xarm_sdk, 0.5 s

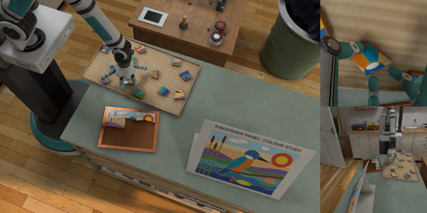R 493 69 29, 0 0 -100, 62 -79 0, 55, tips 0 -39 147, 112 -36 129, 20 28 147, -20 27 147, -112 -36 129. Base. Camera 842 -515 1113, -11 42 -90, 94 34 4
arm.set_servo_cartesian([493.3, 68.8, 28.8, 179.9, 0.3, 38.2])
arm.set_gripper_position(294)
arm.move_thumb(0.0, -38.6, 146.6)
arm.move_index(112.1, -36.0, 129.5)
arm.move_middle(20.1, 27.8, 146.8)
arm.move_ring(-19.7, 26.6, 147.0)
arm.move_little(-112.0, -36.1, 129.3)
base.move(0.0, 0.0, 0.0)

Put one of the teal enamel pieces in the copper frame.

arm.set_servo_cartesian([493.1, 68.8, 28.8, 179.9, 0.3, 38.2])
arm.set_gripper_position(137)
arm.move_thumb(0.0, -19.2, 147.7)
arm.move_index(112.0, -35.9, 129.5)
arm.move_middle(12.9, 16.9, 146.1)
arm.move_ring(-11.7, 15.4, 146.2)
base.move(0.0, -0.2, 0.0)
